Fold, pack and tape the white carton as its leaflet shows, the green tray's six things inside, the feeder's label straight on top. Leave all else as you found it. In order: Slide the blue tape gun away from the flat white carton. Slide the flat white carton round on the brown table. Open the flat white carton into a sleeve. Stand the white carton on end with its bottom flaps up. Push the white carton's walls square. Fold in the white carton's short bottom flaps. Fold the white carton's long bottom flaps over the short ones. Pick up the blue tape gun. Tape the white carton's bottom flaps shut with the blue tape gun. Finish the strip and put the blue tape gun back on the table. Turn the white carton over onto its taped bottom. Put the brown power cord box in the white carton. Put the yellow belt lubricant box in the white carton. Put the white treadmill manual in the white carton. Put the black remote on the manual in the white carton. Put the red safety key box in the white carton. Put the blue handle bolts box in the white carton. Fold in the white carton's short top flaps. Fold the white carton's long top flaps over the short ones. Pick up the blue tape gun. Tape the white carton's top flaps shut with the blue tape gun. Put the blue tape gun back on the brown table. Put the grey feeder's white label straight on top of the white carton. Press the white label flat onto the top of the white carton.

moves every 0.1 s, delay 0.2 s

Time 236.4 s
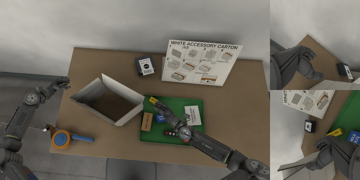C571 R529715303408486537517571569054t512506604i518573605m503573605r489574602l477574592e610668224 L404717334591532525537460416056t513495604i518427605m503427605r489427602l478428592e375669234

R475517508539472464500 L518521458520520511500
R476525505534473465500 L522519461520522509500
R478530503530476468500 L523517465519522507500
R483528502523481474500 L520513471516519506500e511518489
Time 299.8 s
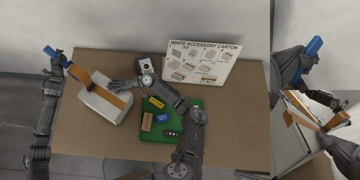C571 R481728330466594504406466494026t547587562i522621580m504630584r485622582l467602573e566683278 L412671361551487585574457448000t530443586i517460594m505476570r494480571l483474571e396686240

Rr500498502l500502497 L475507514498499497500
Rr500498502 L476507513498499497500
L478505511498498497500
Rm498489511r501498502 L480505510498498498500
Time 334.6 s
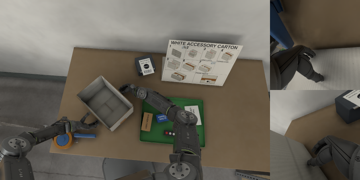C571 R476750336411541480503550587026t512512606i518551605m503551605r489552602l477554592e555684274 L436749293571502570453427550066t508498605i517420605m504419605r489419602l477419589e386662244

R515441514t500514499 L486441485t503504500e458461465
R511435509 L491435488t502503500e462459464
R508435506 L494435491e468462464
R505445503 L496444494e477470471
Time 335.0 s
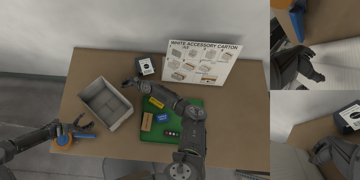C571 R481735342411541480504549587015t512523605i518551605m503551605r489552602l477554592e563675278 L431734288571503570454427550069t512501605i517420605m503419605r489419602l477419589e373652235

R503458501 L498457496e485478479
R502475500 L499474497e492487488
Le496494493
hold
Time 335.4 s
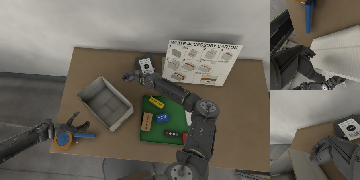C571 R483719343411541480504549587013t512526605i518551605m503551605r489552602l477554592e571665281 L429717286571502570454427550070t512502605i517420605m503419605r489419602l477419589e364641225

hold
hold
hold
R505498495502499501500t500498500i500503500m500503500r500503500l500503500 L504493501499499500500
R511498492503497502500t500492500i500509500m500509500r500509500l500509500 L508484504497497500500e498495497
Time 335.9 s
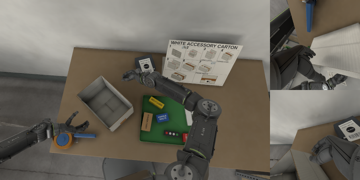C571 R483717343411541480503550587013t512526605i518551605m503551605r489552602l477554592e572663281 L429715286572502570454427550070t512502605i517420605m503419605r489419602l477419589e363640223

R517498488504495504500t500487500i500514500m500514500r500513500l500512500 L516469508495494499500e496490494
R521498483506493505500t500483499i500517500m500516500r500516500l500517500 L524456512493491498500e497482498
R527497478508491506500t500481499i500518500m500518500r500518500l500517499 L533446517490486496500e501473508
R532497472510489506500t500481500i500518500m500519500r500517500l500516496e517507482 L542442522487482493500e505472517
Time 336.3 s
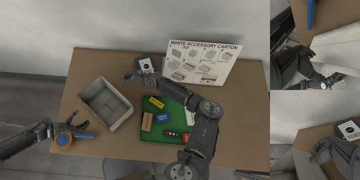C571 R485717342411540479500548588026t512520605i518559605m503559605r489560602l477561592e575664279 L431712287570504572452428550070t512502605i517420605m503419605r489419602l477419589e363638223

R536496468514488507500t500486500i500513500r500514500l500510496e528512462 L551448528485477489500
R538494464517487508500 L557459532483473484500
R538493461520486508500l500503499 L560474534482468477500
R537490459522486507500 L558485535482464470500
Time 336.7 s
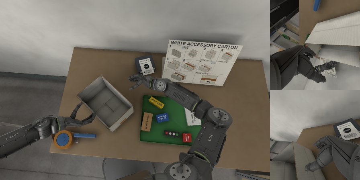C571 R494716334411537473488538592070t512498605i518581605m503581606r489580603l476580589e582665271 L443695295556510582439438549070t512502605i517420605m503419605r489419602l477419589e363631226

R537489458525486507500 L548493534482461464500
R536488457527487506500 L534496533484459459500
R537488457529487504500 L517498531485458456500
R537490456530487502500 L502499528486458454500
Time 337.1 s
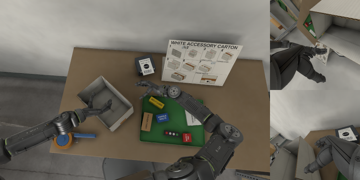C571 R506713322413537469473516595075t512496605i518583605m503583605r489584602l476584588e591669256 L461688307528516595411467532070t512502605i517420605m503419605r489419602l477419589e371651232

R537493457531488499500e510505448 L485498524488458453500
R537498458531488495500e508503449 L472496520489458452500
R537504460530488490500e508498454 L458495515490458452500
R537509461529488486500e509493459 L446494509491458453500e592545455
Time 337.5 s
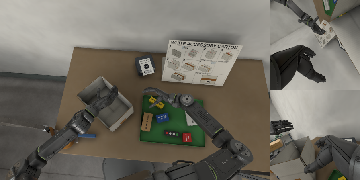C571 R518711309416545470460485590075t512496605i518583605m503583605r489584602l476583588e596670240 L465687317497527596402516492070t512502605i517420605m503419605r489419602l477419589e391686222

R536514463528489482500e509489463 L435496502492458454500e587531461
R535518465527489479500e508486466 L427499496493457456500e572519470
R531523468524488475500e509483474 L421504487494457458500e552511476
R528528472521487472500e510480483 L417508479495458461500e531506481
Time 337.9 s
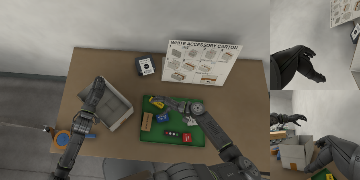C571 R530713297426564479447464576075t512496605i518583605m503583605r489584602l476583588e599669225 L451684321475545586434557451070t512502605i517420605m503419605r489419602l477419589e417702208

R524531475518486470500e511478492 L417513471496459465500e511503481
R521533477515486470500e511476499 L419519465496461469500e493501481
R518533479513486470500 L423525460497463474500e479499477
R514533481510486470500 L428530456497465478500e470498475
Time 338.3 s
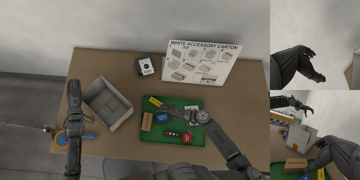C571 R540722289450586490428464559075t512496605i518583605m503583605r489584602l476583588e602663218 L426686316466564569490570429070t512502605i517420605m503419605r489419602l477419589e428705202

R511529484508487473500 L437532456497469482500e475497473
R508525487506489477500 L447532459497473485500e483497475
R506520490505491481500 L459527467497479489500
R504516491504493485500 L470521475497485493500
